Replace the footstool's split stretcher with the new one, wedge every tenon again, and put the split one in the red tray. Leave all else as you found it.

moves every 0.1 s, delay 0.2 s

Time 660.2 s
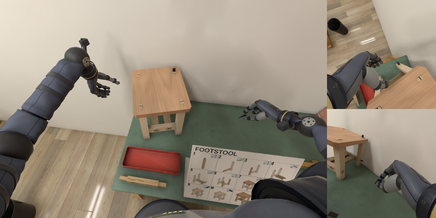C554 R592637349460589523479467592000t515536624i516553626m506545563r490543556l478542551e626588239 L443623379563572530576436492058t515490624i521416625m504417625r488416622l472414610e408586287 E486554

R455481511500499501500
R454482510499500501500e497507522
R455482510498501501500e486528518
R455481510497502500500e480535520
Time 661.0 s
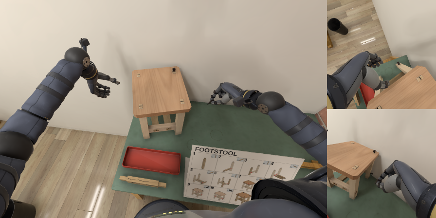C554 R554622358460590518480472594000t515536624i516553626m506545563r490543556l478542551e624592259 L443623379563572530576436492058t515490624i521416625m504417625r488416622l472414610e408586287 E486554

R458486508490503497500
R463488507491503497500
R470491506492503498500
R476494505493503498500
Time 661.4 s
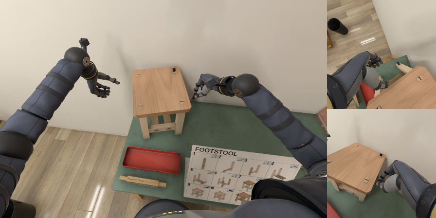C554 R535616361465593508484486598000t515536624i516553626m506545563r490543556l478542551e612601277 L443623379563572530576436492058t515490624i521416625m504417625r488416622l472414610e408586286 E486554

R485501503494502501500t502508497
R496513501496501505500
R502516499498500506500
R503509499
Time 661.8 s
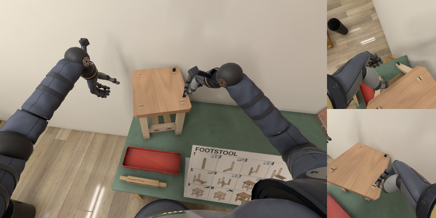C554 R527615363465594500488495599000t516536624i516553626m506545563r490543556l478542551e602604289 L443623379563572529576436492058t515490624i521416625m504417625r488416622l472414610e408586286 E486554

hold
hold
hold
hold
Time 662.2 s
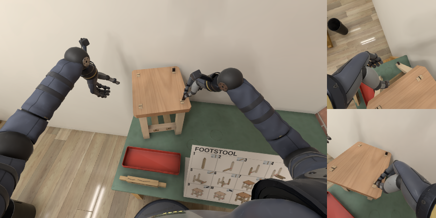C554 R527619363461592499488496599000t516536624i516553626m506545563r490543556l478542551e602605286 L443623379563572530576436492058t515490624i521416625m504417625r488416622l472414610e408586287 E486554

R500500500501500500500
R500502500503501499500
R498504500505502499500
R497504500505503499500
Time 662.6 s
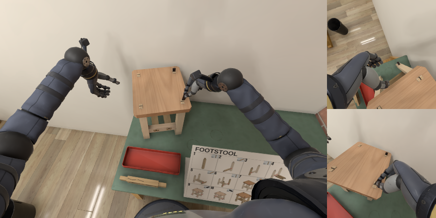C554 R527619363461592500488495599000t516536624i516553626m506545563r490543556l478542551e602605285 L443623379563572529576436492058t515490624i521416625m504417625r488416622l472414610e408586286 E486554

R498504500504502499500
R499504500503501499500
R500505500
R500504500
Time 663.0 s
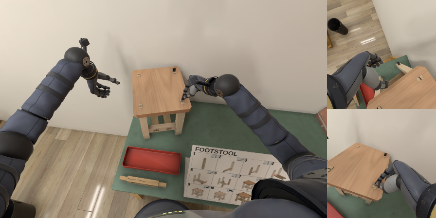C554 R526621363463593507491489599000t516536624i516553626m506545563r490543556l478542551e601607283 L443623379563572529576436492058t515490624i521416625m504417625r488416622l472414610e408586286 E486554

R500505500
R499505500500500497500
R497505500500500494500
R495503500501500491500
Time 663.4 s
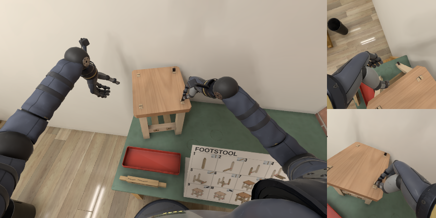C554 R526623364463593508491488599000t517537624i516553626m506545563r490543556l478542551e601608282 L443623379563572530576436492058t515490624i521416625m504417625r488416622l472414610e408586287 E486554

R495503499502500490500
R497502499501500493500
hold
R500501500
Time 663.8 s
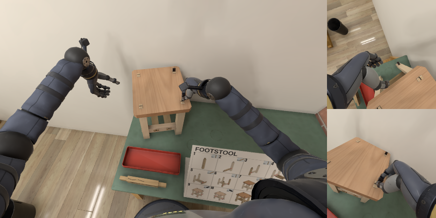C554 R525624363475596510489487599000t517537624i516552626m506545563r490543556l478542551e598609285 L443623379563572529576436492058t515490624i521416625m504417625r488416622l472414610e408586286 E486554

hold
Rt500511497i502490496m500500501r500500501l501500501
R499504500t501521492i504479491m500500502l501499501
R499506500t503531485i507469483m500500501
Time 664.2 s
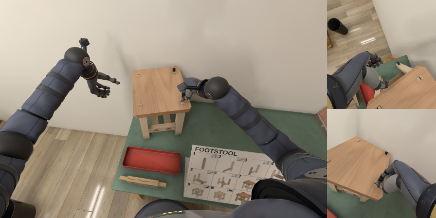C554 R525624363476597509489488599000t517537623i516552626m506545563r490543556l478542551e597609286 L443623379563572530576436492058t515490624i521416625m504417625r488416622l472414610e408586287 E486554

R500507500t504532484i507467481
R501507500m500500499r500500499l500501499
R501508500m500500498
R500509500
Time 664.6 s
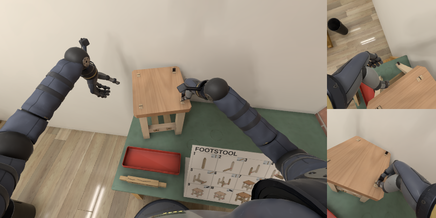C554 R525625364476597510489487599000t516540623i517552625m506545565r490543557l479541552e597609285 L443623379563572530576436492058t515490624i521416625m504417625r488416622l472414610e408586287 E486554

R500511500
R499512500
R499507501
R500504500
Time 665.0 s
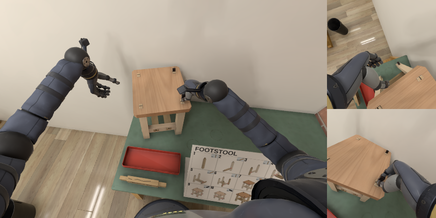C554 R525627364476597509489488599000t516541623i517552625m506545563r490543556l478542551e597609285 L443623379563572530576436492058t515490624i521416625m504417625r488416622l472414610e408586287 E486554

hold
hold
Rt504528485i507467480r500501499
hold
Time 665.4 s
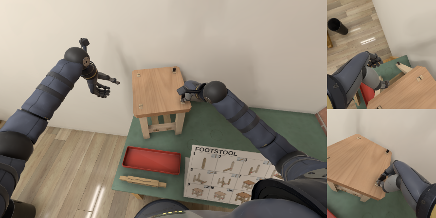C553 R525628364476597510489487599000t516541623i517552625m506545563r490543556l478542551e597610284 L443623379563572530576436492058t515490624i521416625m504417625r488416622l472414610e408586287 E486554

R500500500500500500500
hold
hold
hold
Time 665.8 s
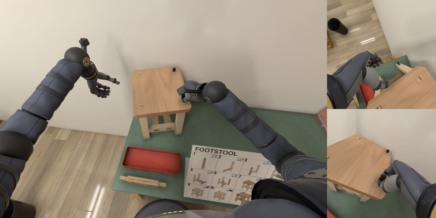C554 R525628364476597510489488599000t516541623i517551625m506545563r490543556l478542551e597610284 L443623379563572530576436492058t515490624i521416625m504417625r488416622l472414610e408586287 E486554

Rt503524488i506471484
Rt501511496i502487495
Rt500499500i500501500
Rt500498500i500502500
Rt500497500i500503500
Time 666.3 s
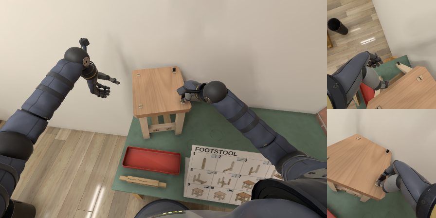C554 R525628364476597510489488599000t516540623i516552626m506545563r490543556l478542551e597610284 L443623379563572529576436492058t515490624i521416625m504417625r488416622l472414610e408586287 E486554

Rt500496500i500503499
Rt500489501i499511499m500499504r500498504l500498502
Rt499486502r500499503l500499502
Rt499485502i499508500m500499508r500498507l501498506
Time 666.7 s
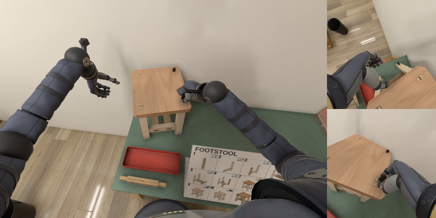C554 R525628364476597510489488599000t516538622i516556625m506545563r490543556l478542551e597610284 L443623379563572529576436492058t515490624i521416625m504417625r488416622l472414610e408586286 E486554

Rt498486502r500500504l500500504
R500502500t499491501r500500504l500499502
Rt499499501m500501503r500500502l500500502
Rm500500502r500500502
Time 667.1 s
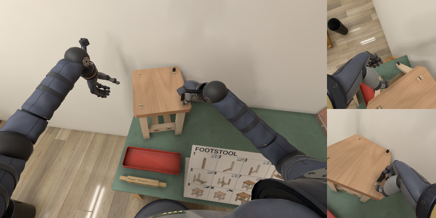C554 R525628364476597510489487599014t515525624i516565625m506543571r490541562l478540556e597610284 L443623379563572529576436492058t515490624i521416625m504417625r488416622l472414610e408586287 E486554

Rt499502500m500500502
Rm500500502r500499502l500500502
Rt499502500
hold
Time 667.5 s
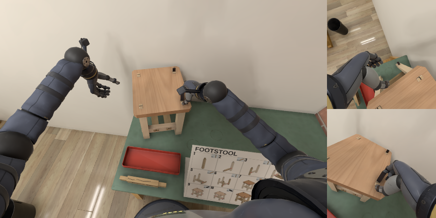C554 R525628364476597510489488599014t515525625i515565625m507543573r490542564l478540558e597610284 L443623379563572530576436492058t515490624i521416625m504417625r488416622l472414610e408586287 E486554

Rt500503500l501499501
R500501500t500506500i500497501
Rt500507500
R500500499i500496500
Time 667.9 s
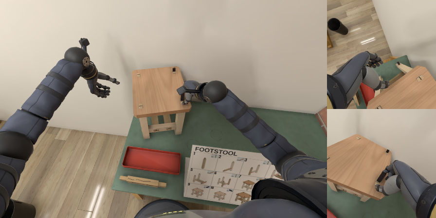C554 R525628364476597509489488599013t515527625i515565625m507543574r490540566l479539560e597610284 L443623379563572530576436492058t515490624i521416625m504417625r488416622l472414610e408586287 E486554

R499499499t500506500i501493500
Rt500506500
R500499500t500506500i501494500
R500499500t500501499i500493499
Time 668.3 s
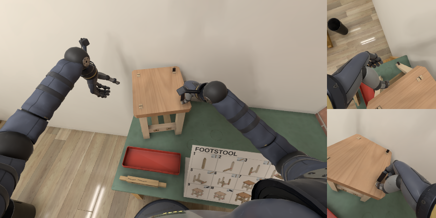C554 R525628363476597509489488599003t515533625i516560626m507544574r490540566l479539560e597610284 L443623379563572529576436492058t515490624i521416625m504417625r488416622l472414610e408586287 E486554

Ri500494500
Rt500506498i500497499
Rt501511498i501495498m500500498r500500498l500500498
Rt501511498m500500497r500500497
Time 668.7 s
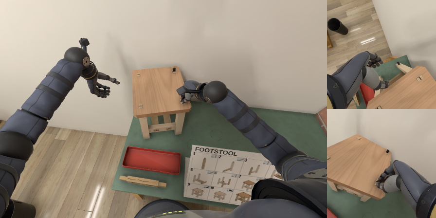C554 R525628363476597510489488599000t515535624i516553626m507544574r490540566l479539560e597610284 L443623379563572529576436492058t515490624i521416625m504417625r488416622l472414610e408586287 E486554

Ri501496498m500500497l501500497
Rt500509497i501492497m500500497r500500497
Rt500507498i501492497m500500497r500500497l501501497
Rt500504499i501496499m500500497
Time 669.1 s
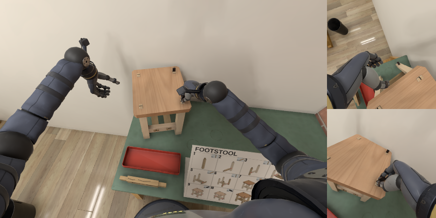C554 R525628363476597510489488599000t515539624i517553625m507544571r490540563l479539557e597610284 L443623379563572530576436492058t515490624i521416625m504417625r488416622l472414610e408586287 E486554

R500500500500501498500m500500497r500501498
R499500500500501495500l499501499
R499499500500501494500
R499499500500502494500
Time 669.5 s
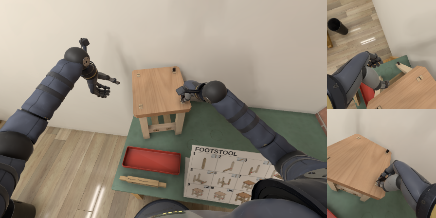C554 R525628363478597510490488599000t515539625i517554625m507544568r491541560l479540555e597610284 L443623379563572530576436492058t515490624i521416625m504417625r488416622l472414610e408586287 E486554

R498500499500501494500
R498502499500500495500
R499502500500500497500
R500501500
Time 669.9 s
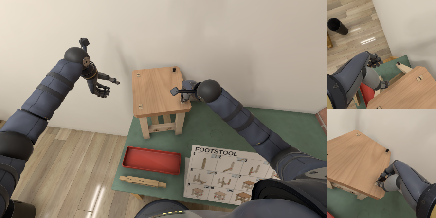C554 R524628363487599510490489599000t515539625i517554625m507544567r491541560l478541554e594610287 L443623379563572529576436492058t515490624i521416625m504417625r488416622l472414610e408586286 E486554

Ri500494498m500500501
Rt501505498i501493497
Ri501494498m500500499
Rt500502499i501498499m500500499
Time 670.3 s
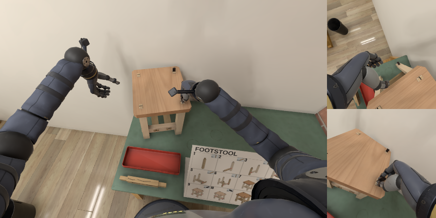C554 R524628363489599510490489599000t515539625i516553625m507544567r491541560l478541554e593610288 L443623379563572530576436492058t515490624i521416625m504417625r488416622l472414610e408586287 E486554

Rt500499500i500501500
Rt500498500i500502500
Rt500496500i500503500
Rt500495500i500504500
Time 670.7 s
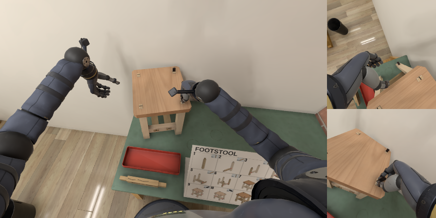C554 R524628363489599510490489599000t515539624i517555625m507544567r491541560l478541554e593610288 L443623379563572529576436492058t515490624i521416625m504417625r488416622l472414610e408586287 E486554

Rt500492501i499507500m500500502r500500502l500500502
Rt500491501m500501504r500499503
Rt500491501r500498503
Rt500498500i499501500m500501503r500499503l500500502
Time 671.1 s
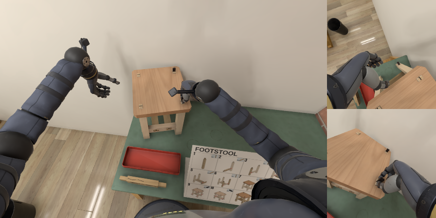C554 R524628363489599510490489599002t515534624i517560625m507544568r491541561l478541555e593610288 L443623379563572529576436492058t515490624i521416625m504417625r488416622l472414610e408586286 E486554

Rt500501500m500500502r499500503l501499503
Rt500503500m499500502
hold
R500498500m500500502
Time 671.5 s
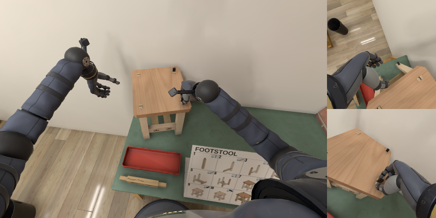C554 R524628363489599510490489599009t515530625i515562625m507544572r490540565l479540558e593610288 L443623379563572529576436492058t515490624i521416625m504417625r488416622l472414610e408586286 E486554

R500496500l500499501
R500495500
R500496500m500499501
R500497500
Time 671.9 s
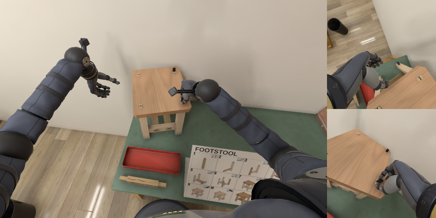C554 R524627363489599510490489599007t515531625i515562625m507544574r490540566l479539559e593610288 L443623379563572529576436492058t515490624i521416625m504417625r488416622l472414610e408586286 E486554

hold
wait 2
Rt500506500i501496500
hold
Ri500496500
